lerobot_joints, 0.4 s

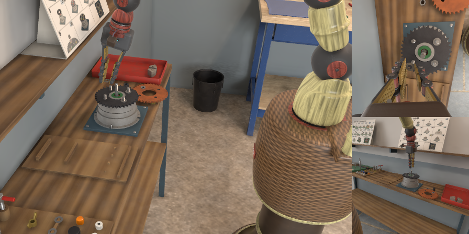R joints 3 23 24 81 4 40 83, 713 8 180, 24 1 -97, -97 -3 -24, 19. Torso joints 246. Base. Camera 373 1166 800, 7 -84 -54, -99 -12 6
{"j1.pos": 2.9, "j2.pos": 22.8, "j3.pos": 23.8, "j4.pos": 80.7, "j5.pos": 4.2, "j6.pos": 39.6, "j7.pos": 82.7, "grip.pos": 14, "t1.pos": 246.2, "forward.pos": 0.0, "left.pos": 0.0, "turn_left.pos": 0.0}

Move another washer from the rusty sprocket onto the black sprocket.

{"j1.pos": 1.7, "j2.pos": 24.8, "j3.pos": 24.9, "j4.pos": 80.2, "j5.pos": 3.3, "j6.pos": 36.8, "j7.pos": 86.5, "grip.pos": 14, "t1.pos": 246.2, "forward.pos": 0.0, "left.pos": 0.0, "turn_left.pos": 0.0}
